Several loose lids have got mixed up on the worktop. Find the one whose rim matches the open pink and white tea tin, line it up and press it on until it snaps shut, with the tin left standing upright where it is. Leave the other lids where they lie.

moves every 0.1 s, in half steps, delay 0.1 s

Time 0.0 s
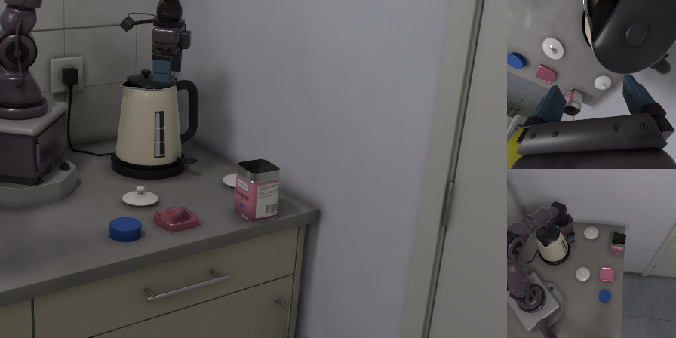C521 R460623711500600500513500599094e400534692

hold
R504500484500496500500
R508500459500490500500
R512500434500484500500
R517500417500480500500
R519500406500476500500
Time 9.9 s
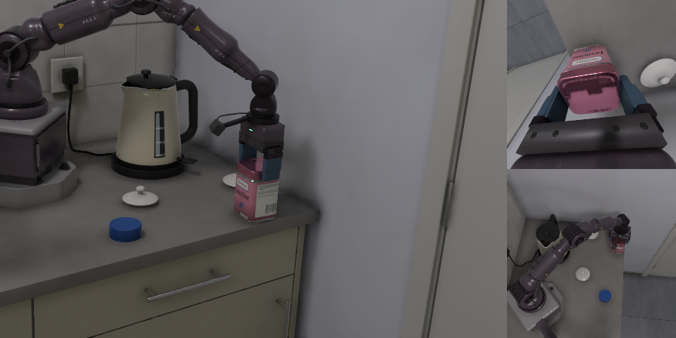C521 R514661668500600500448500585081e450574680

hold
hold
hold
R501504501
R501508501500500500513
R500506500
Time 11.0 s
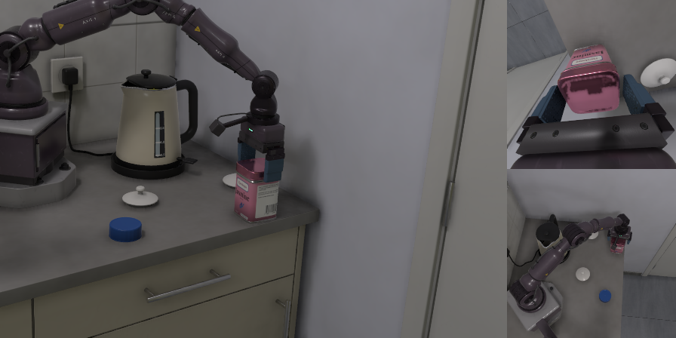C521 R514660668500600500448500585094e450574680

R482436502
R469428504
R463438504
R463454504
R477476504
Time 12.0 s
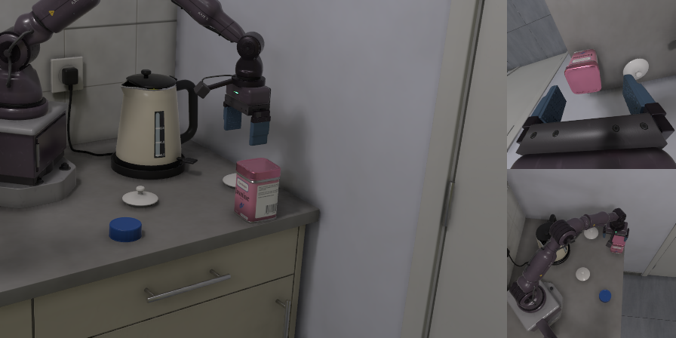C521 R505642669500600500448500585094e440558681

hold
hold
hold
hold
hold
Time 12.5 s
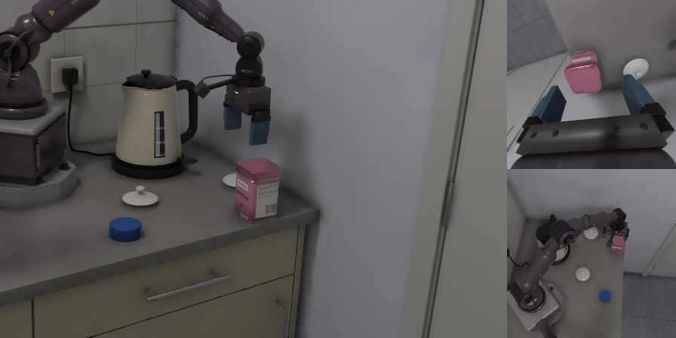C521 R505642669500600500448500585094e440558681

done
